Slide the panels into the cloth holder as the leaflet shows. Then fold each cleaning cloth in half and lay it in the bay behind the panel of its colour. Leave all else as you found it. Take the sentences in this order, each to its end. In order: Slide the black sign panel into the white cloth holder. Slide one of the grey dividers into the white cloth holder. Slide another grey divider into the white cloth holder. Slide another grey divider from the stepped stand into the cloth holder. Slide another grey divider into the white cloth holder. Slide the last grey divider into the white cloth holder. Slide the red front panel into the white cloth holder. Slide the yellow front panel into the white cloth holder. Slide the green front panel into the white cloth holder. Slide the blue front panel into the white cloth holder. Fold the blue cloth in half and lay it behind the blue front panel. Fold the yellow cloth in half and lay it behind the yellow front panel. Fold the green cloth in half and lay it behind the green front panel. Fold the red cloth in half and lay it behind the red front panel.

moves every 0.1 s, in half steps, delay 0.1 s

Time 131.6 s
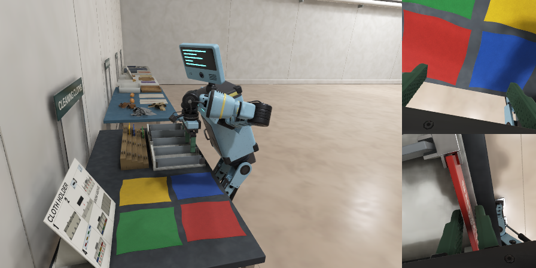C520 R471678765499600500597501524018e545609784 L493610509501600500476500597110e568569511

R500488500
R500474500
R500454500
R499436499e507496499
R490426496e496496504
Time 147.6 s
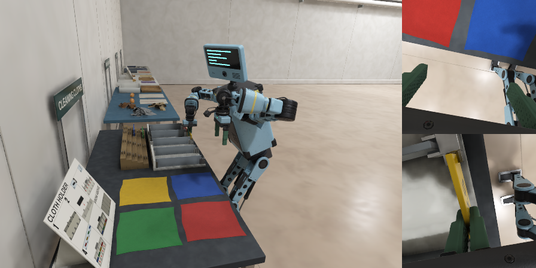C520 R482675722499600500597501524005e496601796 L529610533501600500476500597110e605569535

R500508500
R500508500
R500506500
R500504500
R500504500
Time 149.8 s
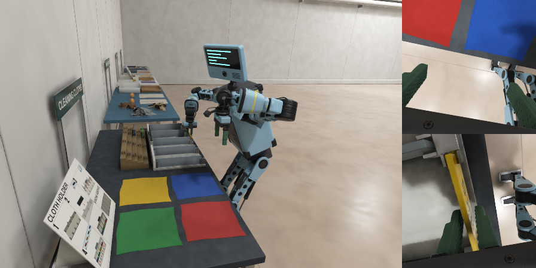C520 R482677722499600500597501524018e496602795 L529610533501600500476500597110e605569535

R499446499
R493430498
R472430496
R448438492
R430456487
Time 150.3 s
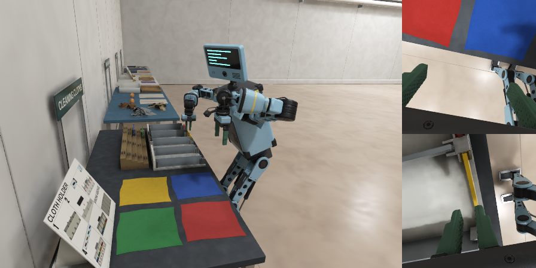C520 R476660722499600500597501524018e496596796 L529610533501600500476500597110e605569535

R418470484e468480469
R414476482
R414476482
R416476484
R414476485
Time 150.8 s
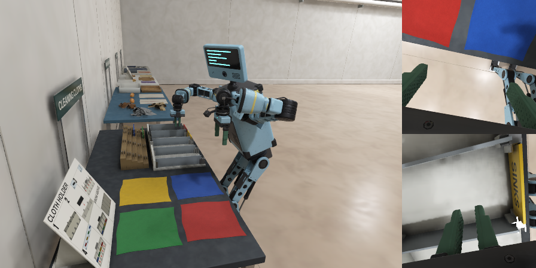C520 R454652717499600500597501525018e487592786 L529610533501600500476500597110e605569535

R414476485
R416476484e469486455
R417478482e469482450
R424478484
R442482489
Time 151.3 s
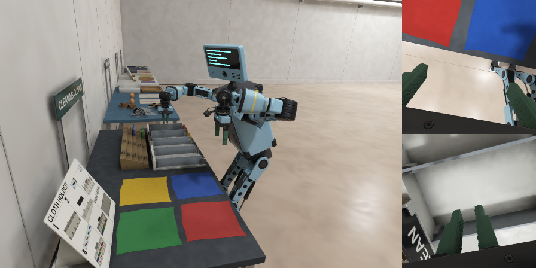C520 R431645713499600500597501525018e478589774 L529610533501600500476500597110e605568535

R465492495
R482496498
hold
R500500500
hold
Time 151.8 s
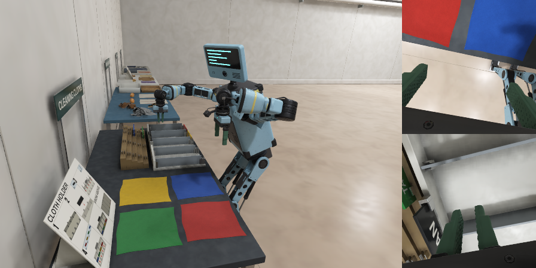C520 R426644712499600500597501525018e477589770 L529610533501600500476500597110e605569535

B501499500
B507495500
B519487500
B532479500
B540474500
B542472501
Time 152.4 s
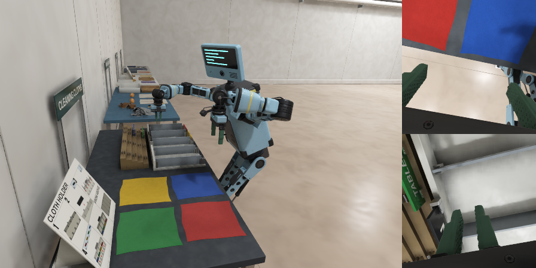C520 R415644716499600500597501525018e463589775 L519610537500600500476500597110e591569540

B538475501
B529481500
B517489500
hold
hold
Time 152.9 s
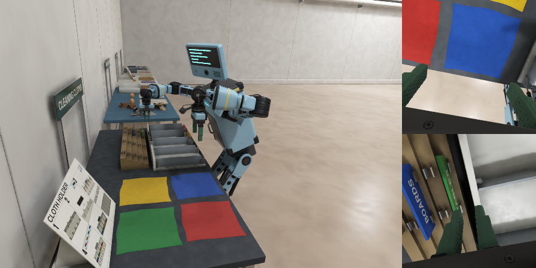C520 R396645722499600500597501525018e447589780 L500610544501600500475500597110e576569545

hold
hold
hold
hold
hold
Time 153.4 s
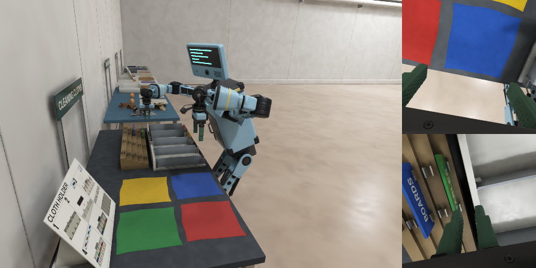C520 R397645722499600500597501525018e448589780 L501610543501600500475500597110e577569545

hold
R492508500
R480518499
R466534499
R458548499
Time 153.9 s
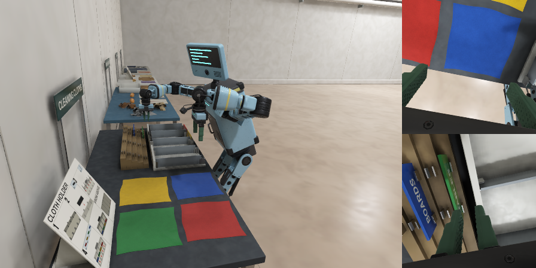C520 R393648722499600500597501525018e446591778 L501610543501600500475500597110e577569545

R463564499
R477572499
R489576500
R497570500499500501500
R500554500
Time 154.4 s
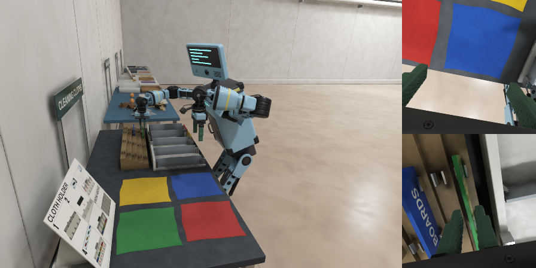C520 R387665722499600500597501525018e444600773 L501610543501600500475500597110e577569545

R500532500
R500514500
hold
R500502500
hold
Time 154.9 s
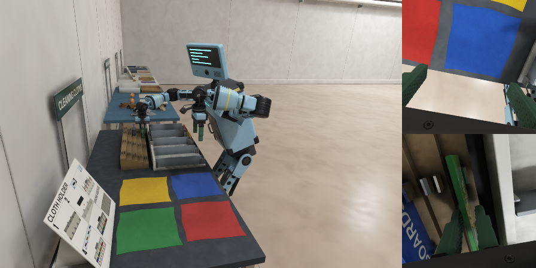C520 R387672722499600499597501525018e444602772 L501610543501600500475500597110e577569545

R500500500500500500482
hold
hold
hold
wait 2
R500488500
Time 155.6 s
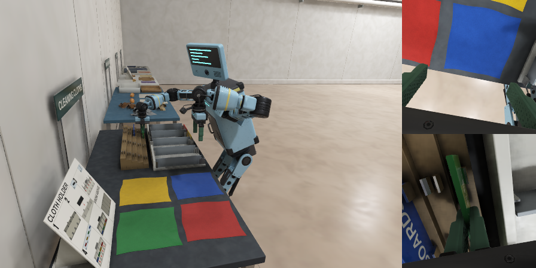C520 R387672722499600499597501525005e444602772 L501610543501600500475500597110e577569545

R500472500
R500450500
R500430500
R499418499e500460503
R501416499e501456501
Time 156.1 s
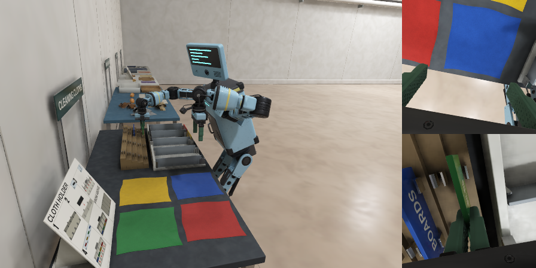C520 R387659722499600499597502525005e445595774 L501610543501600500475500597110e577569545

R511420495
R524426488
R547452480
R566474471
R574490465
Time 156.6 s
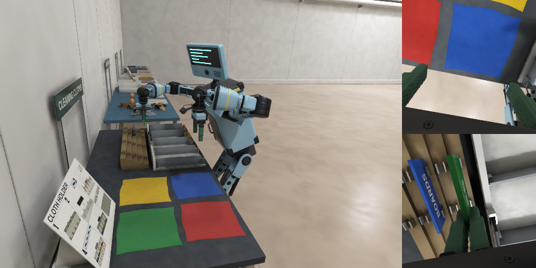C520 R395641718499600499597502525005e446588777 L501610543501600500475500597110e577569545

R577496465
R577500465
R577500465
R576500464e500490497
R576502464e497488491
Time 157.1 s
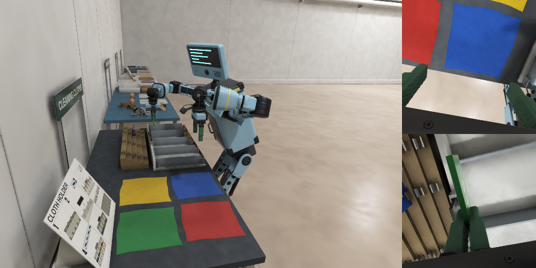C520 R418641707499600499597502525005e448586779 L501610543501600500475500597110e577568545

R576506461
R573510461
R572512459
R572518459
R570520458
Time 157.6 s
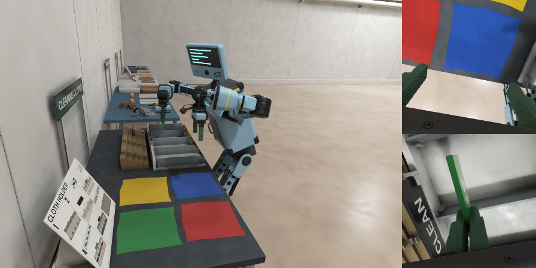C520 R436643697499600500597501525005e445586773 L501610543501600500475500597110e577569545

R569522457
R569524457e484502451
R568526458e486500444
R566524456
R569526457500500497500
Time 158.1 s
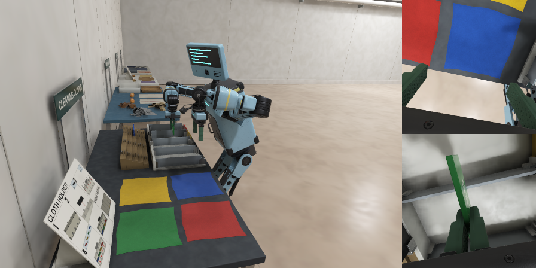C520 R457651684499600500597501525005e441587759 L501610543501600500475500597110e577568545

R565524458
R560522462
R545516471
R527510482
R514506492
